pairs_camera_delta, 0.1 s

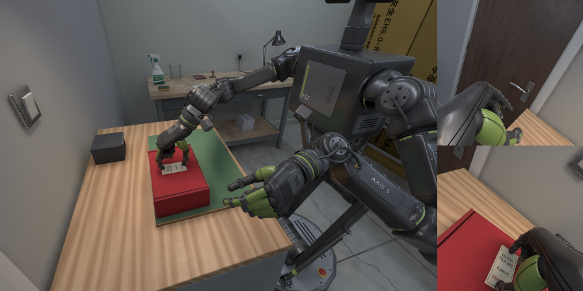R -142 59 651, -3 84 54, -95 15 -29, 34, tips 15 13 124, 15 80 125, 6 43 75, -10 40 66, -22 39 60. L 26 95 406, -89 29 34, 22 -38 90, 17, tips 15 -25 124, 15 -69 126, 6 -43 74, -10 -40 66, -21 -39 59. Base. Camera 502, 2 -84 -54

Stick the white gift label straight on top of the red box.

R: position x=+0 y=+1 z=+1 rotation rx=+0.2 ry=+0.2 rz=-0.3 grip=-1 thumb thumb_x=+0 thumb_y=+0 thumb_z=+1 index index_x=+0 index_y=+0 index_z=+0 middle middle_x=+0 middle_y=+0 middle_z=-1 ring ring_x=+0 ring_y=+0 ring_z=-1 little little_x=+0 little_y=+0 little_z=+0 | L: position x=+0 y=+0 z=+0 rotation rx=-0.1 ry=+0.0 rz=+0.0 grip=+1 thumb thumb_x=+0 thumb_y=+0 thumb_z=+0 index index_x=+0 index_y=+0 index_z=+0 middle middle_x=+0 middle_y=+0 middle_z=-1 ring ring_x=+0 ring_y=+0 ring_z=+0 little little_x=+0 little_y=+0 little_z=-1 | base forward=+0 left=+0 turn_left=+0.0
